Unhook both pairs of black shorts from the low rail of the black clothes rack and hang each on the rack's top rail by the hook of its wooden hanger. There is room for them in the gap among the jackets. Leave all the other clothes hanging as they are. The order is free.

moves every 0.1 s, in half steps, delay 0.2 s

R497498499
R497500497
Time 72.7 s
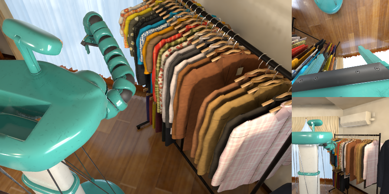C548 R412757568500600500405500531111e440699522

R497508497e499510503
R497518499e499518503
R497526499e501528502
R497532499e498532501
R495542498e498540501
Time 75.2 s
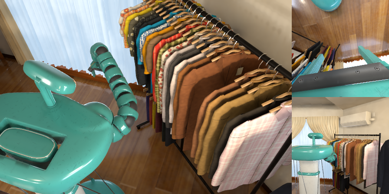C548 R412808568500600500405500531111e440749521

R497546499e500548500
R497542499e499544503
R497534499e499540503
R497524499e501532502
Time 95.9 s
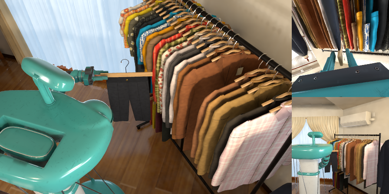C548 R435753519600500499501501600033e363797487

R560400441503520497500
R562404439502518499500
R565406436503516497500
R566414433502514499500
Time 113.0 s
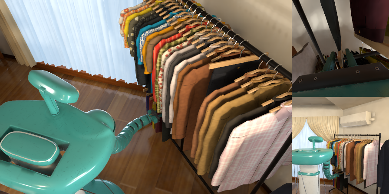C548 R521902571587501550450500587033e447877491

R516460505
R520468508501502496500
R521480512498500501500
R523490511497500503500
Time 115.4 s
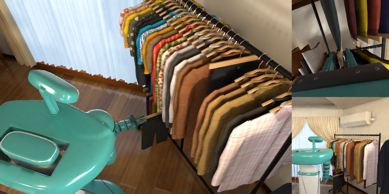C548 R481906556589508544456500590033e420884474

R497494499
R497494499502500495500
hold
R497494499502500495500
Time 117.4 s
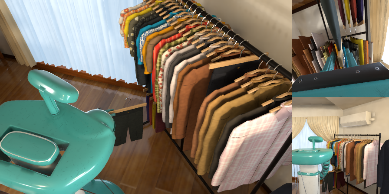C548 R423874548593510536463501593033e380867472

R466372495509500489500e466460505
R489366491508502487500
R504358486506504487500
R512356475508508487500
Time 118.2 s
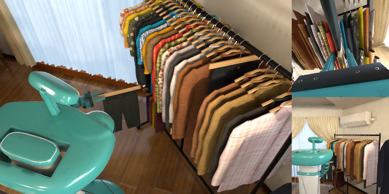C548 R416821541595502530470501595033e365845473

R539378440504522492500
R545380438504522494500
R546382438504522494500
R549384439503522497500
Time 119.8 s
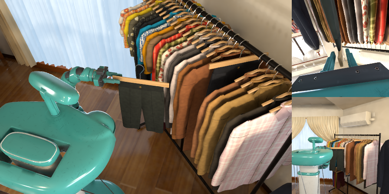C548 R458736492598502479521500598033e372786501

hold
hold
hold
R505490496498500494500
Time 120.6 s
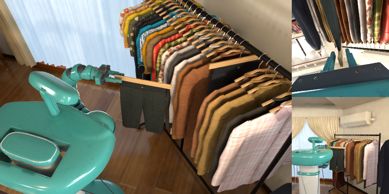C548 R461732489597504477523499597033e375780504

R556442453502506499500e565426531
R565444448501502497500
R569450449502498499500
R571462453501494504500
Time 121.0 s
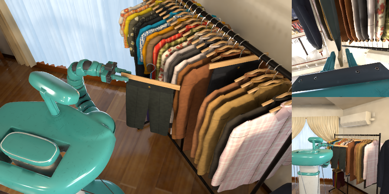C548 R472722481596507473527499596033e387768511

R574468456501492502500
R581476460499488498500
R584486467501484504500e579446477
R586490468501482504500e589450476
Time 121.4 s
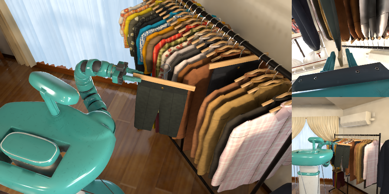C548 R489714472597509478522499598033e400753510

R591494469499482496500e598470477
R592500473499484496500e611480477
R590500480498482501500e626480478
R594496479497484492500e628496471
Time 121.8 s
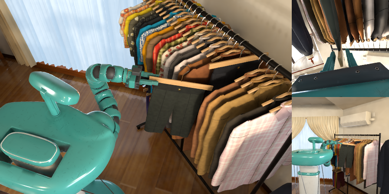C548 R508714466599514492508498600033e419743505

R594498485497482491500e631508468
R594500489498482494500e640512463
R593494487497484491500e637522455
R595494493496486489500e635536450
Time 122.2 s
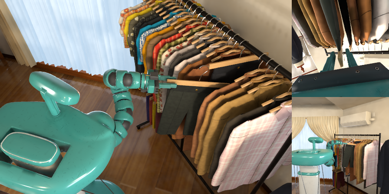C548 R528714462599514505495497600033e447740500

R594496498498486494500e637540443
R595492499497486492500e627546432
R591490501497486491500e616548425
R589494501497488497500e611544416
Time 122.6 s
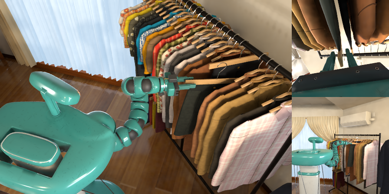C548 R549713461598508516484497599033e476746489

R585492501499488496500e605540405
R576492500499490496500
R565494499497492499500
R556492504497494503500
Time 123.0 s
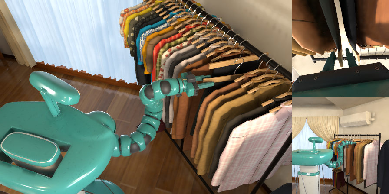C548 R569711462597505525475499597033e498755472

R555488507499496503500
R554480511501496502500
R551476514499498504500
R539466510
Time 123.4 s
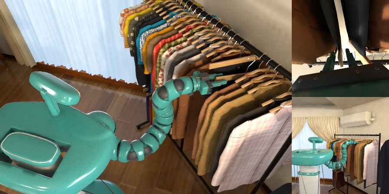C548 R582710463596507527473500596033e512758456

R528456507
R516458505504498494500
R506460500504498494500
R497460499503498490500
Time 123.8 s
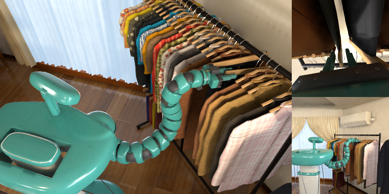C548 R591703466596510527473500596033e521751443

R488460496504498488500
R478470493506500487500
R471480491504500488500
R470494491504500488500
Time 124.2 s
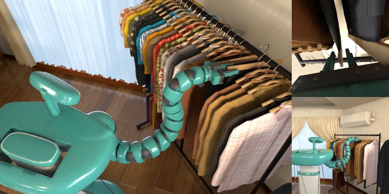C548 R591696466596506528472500596033e523746439

R471506491
R475518494
R480522492
R489522498501500496500
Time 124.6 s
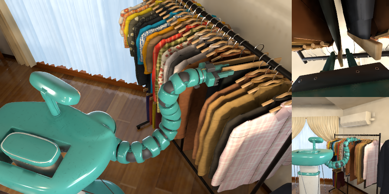C548 R585697464596503528472499596033e520749442

R495520498501500497500e491520511
R496514499e494510500
Re502498493
R499504503499500504500
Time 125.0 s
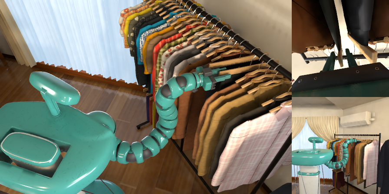C548 R583701463596500528472500596033e517755448

hold
R499504503496500508512
hold
hold
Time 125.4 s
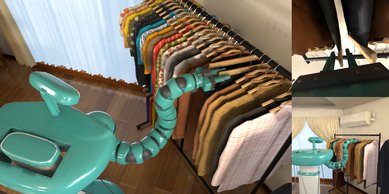C548 R583702463596500528472499596033e516756449

R501506502
hold
R488498496500500500500
R481498494501500497500
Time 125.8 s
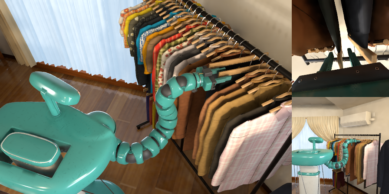C548 R583703464596503528472500596045e517755447

R467498490500500494500
R453500486501500491500
R437500483501500491500e456506564
R428498480504502492500e449494568
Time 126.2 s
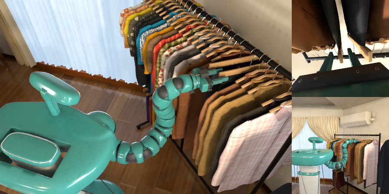C548 R578702462596500528472501596045e514756450

R421498485504504492500e421486580
R420504489504508494500e399480589
R421512497504512499500e391474596
R426518506503516503500e394474593
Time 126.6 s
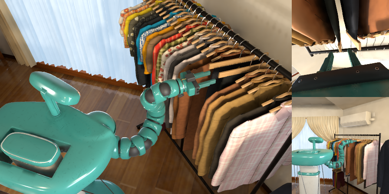C548 R563702458596493528472500596045e501755464

R427520508502516506500e391474584
R427528508501514510500
R425534509502514512500
R429534509502514512500
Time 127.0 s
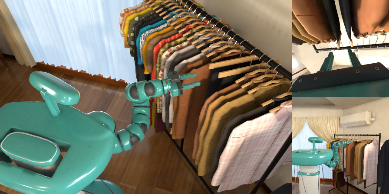C548 R548706459598494519481497598045e478749483

R437530509499512511500
R454522503499508509500
R468514500500506506500
R482506498
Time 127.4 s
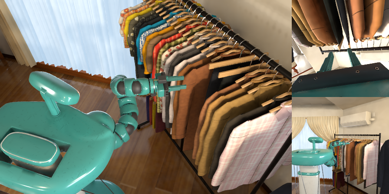C548 R535714462599502512488496599045e455745494

R491502499
hold
hold
hold
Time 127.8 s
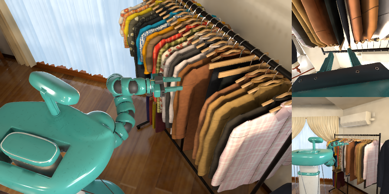C548 R532715461599504510490495599045e449744496

hold
hold
R495498498
hold
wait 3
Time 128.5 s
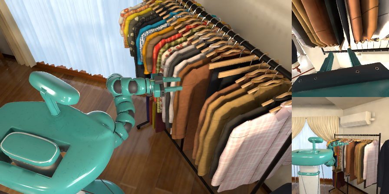C548 R532715461599504510490495599045e448744496

hold
hold
hold
hold
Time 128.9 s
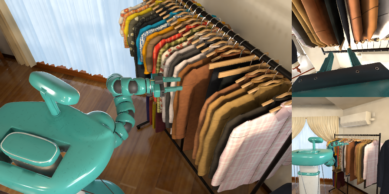C548 R532715461599504510490495599045e448744496

hold
hold
hold
hold
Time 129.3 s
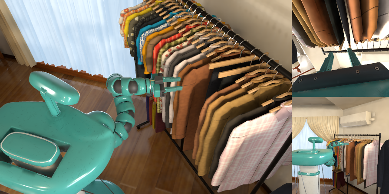C548 R532715461599504510490495599045e448744496

done
